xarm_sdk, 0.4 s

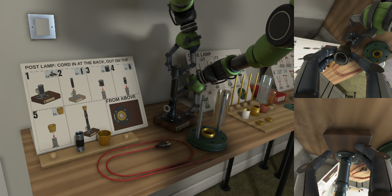R 611 -243 61, 11 41 -90, -94 -25 -23, 60, tips 0 -39 145, 12 38 146, -12 38 147. L 591 -180 243, 22 18 -96, -72 -63 -28, 31, tips 0 25 145, 12 -22 146, -12 -23 146. Base. Camera -97 336 451, 81 -46 -36, -48 -88 5
right.set_servo_cartesian([610.8, -242.6, 61.3, -165.8, 21.1, -69.9])
right.set_gripper_position(402)
right.move_thumb(0.0, -38.9, 145.5)
right.move_index(11.5, 37.8, 146.4)
right.move_middle(-11.5, 37.9, 146.9)
left.set_servo_cartesian([590.8, -180.1, 243.0, -163.5, -0.3, -49.2])
left.set_gripper_position(207)
left.move_thumb(0.0, 25.3, 144.8)
left.move_index(11.5, -21.9, 146.0)
left.move_middle(-11.5, -22.9, 145.9)
base.move(0.0, 0.0, 0.0)

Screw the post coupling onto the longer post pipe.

right.set_servo_cartesian([607.1, -241.7, 52.6, -164.9, 21.1, -69.2])
right.set_gripper_position(460)
right.move_thumb(0.0, -38.8, 145.6)
right.move_index(11.5, 54.3, 147.7)
right.move_middle(-11.5, 38.3, 147.1)
left.set_servo_cartesian([590.9, -177.1, 242.8, -163.8, 0.1, -113.5])
left.set_gripper_position(108)
left.move_thumb(0.0, 7.3, 138.8)
left.move_index(11.5, -9.3, 142.0)
left.move_middle(-11.5, -10.9, 141.9)
